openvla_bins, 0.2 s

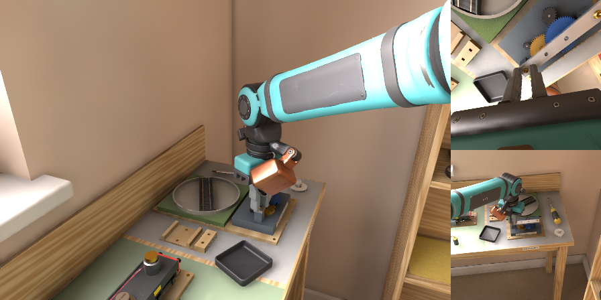R 75 115 755, 0 91 41, 80 -25 55, 16. Camera 494, -1 -91 -42

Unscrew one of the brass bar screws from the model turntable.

127 128 128 129 128 127 0
